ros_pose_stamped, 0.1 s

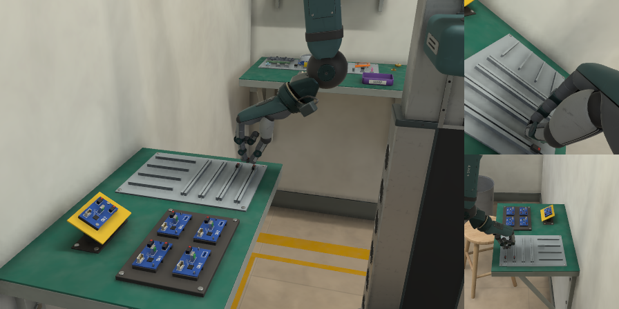R 89 -427 48, 8 -14 -99, -7 -99 14, 0, tips 15 37 125, 16 55 126, 7 44 72. Base. Camera 905 -257 427, -88 -22 -41, -25 97 0
pose: {position: {x: 0.0890, y: -0.4275, z: 0.0482}, orientation: {x: 0.996, y: -0.034, z: 0.040, w: 0.070}}
gripper: {position: 0.0000}
thumb: {thumb_x: 0.0150, thumb_y: 0.0374, thumb_z: 0.1250}
index: {index_x: 0.0161, index_y: 0.0552, index_z: 0.1259}
middle: {middle_x: 0.0066, middle_y: 0.0439, middle_z: 0.0717}
base: {forward: 0.0000, left: 0.0000, turn_left: 0.000}

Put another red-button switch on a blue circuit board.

pose: {position: {x: 0.0890, y: -0.4276, z: 0.0480}, orientation: {x: 0.996, y: -0.034, z: 0.040, w: 0.070}}
thumb: {thumb_x: 0.0151, thumb_y: 0.0408, thumb_z: 0.1244}
index: {index_x: 0.0168, index_y: 0.0525, index_z: 0.1254}
middle: {middle_x: 0.0066, middle_y: 0.0438, middle_z: 0.0721}
base: {forward: 0.0032, left: 0.0000, turn_left: 0.000}
